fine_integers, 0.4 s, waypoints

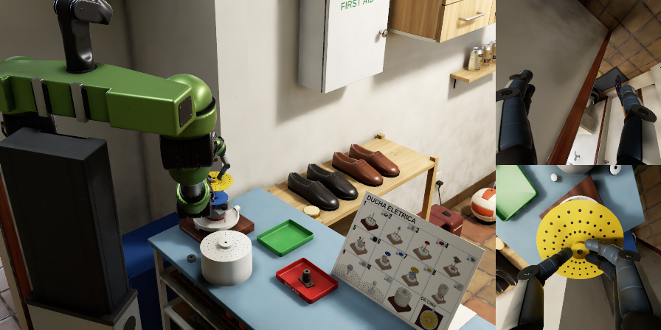R 621 -44 1091, -1 -1 -100, -55 83 0, 17, tips 0 -17 145, 12 18 146, -12 17 146. L 532 686 1112, 33 34 -88, -94 6 -33, 126, tips 0 75 145, 12 -74 147, -12 -74 147. Base. Camera -994 -765 2129, 82 30 -49, 34 -94 -2
62106,-4421,109091,9009,-29990,124,1696,0,-1679,14463,1152,1765,14595,-1152,1688,14577,53181,68618,111198,-18669,18698,100,12610,0,7518,14543,1151,-7410,14652,-1152,-7410,14652,0,0,0

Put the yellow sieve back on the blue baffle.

62106,-4421,108291,9006,-29987,159,250,0,-589,14031,1151,764,14258,-1151,611,14152,53220,68634,111152,-18660,18689,99,12610,0,7519,14543,1152,-7410,14652,-1151,-7410,14652,-14,65,-3
